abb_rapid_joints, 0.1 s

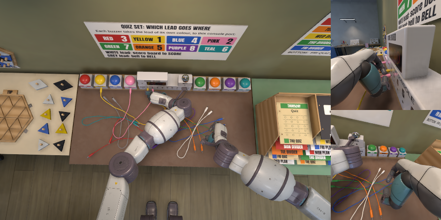R joints 112 62 -106 121 51 -68 106, 661 -243 161, -1 27 -96, 85 -50 -15, 10, tips 24 37 133, 26 80 136, 9 54 92. L joints 85 -1 -84 45 6 -106 147, 920 73 53, 51 38 -77, 10 -92 -38, 0, tips 24 -45 133, 27 -69 137, 9 -56 79. Torso joints 492. Base. Camera 550 -8 1236, 22 0 -98, 2 -100 1
T_ROB_R: MoveAbsJ [112.3,61.9,-106.3,121.3,51.2,-68.1,105.7], vmax, fine, tool0;
T_ROB_R: g_MoveTo 10.1;
T_ROB_R: Set_thumb [23.7,36.9,132.9];
T_ROB_R: Set_index [26.4,80.4,135.6];
T_ROB_R: Set_middle [8.7,54.3,92.5];
T_ROB_L: MoveAbsJ [85.0,-0.6,-83.7,44.5,5.8,-105.8,146.6], vmax, fine, tool0;
T_ROB_L: g_MoveTo 0.0;
T_ROB_L: Set_thumb [24.3,-44.5,133.3];
T_ROB_L: Set_index [27.1,-68.9,136.8];
T_ROB_L: Set_middle [9.0,-55.7,78.5];
Set_torso [492.4];
Set_base [0.0,0.0,0.0];

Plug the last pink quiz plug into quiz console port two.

T_ROB_R: MoveAbsJ [112.3,61.8,-106.3,121.1,51.3,-68.1,105.6], vmax, fine, tool0;
T_ROB_R: g_MoveTo 10.3;
T_ROB_R: Set_middle [8.7,54.3,92.6];
T_ROB_L: MoveAbsJ [85.2,-1.2,-83.6,43.2,5.8,-105.2,146.3], vmax, fine, tool0;
T_ROB_L: Set_thumb [28.9,-64.6,122.1];
T_ROB_L: Set_index [32.2,-48.4,123.3];
T_ROB_L: Set_middle [9.0,-56.1,78.9];
Set_base [0.0,0.2,0.0];
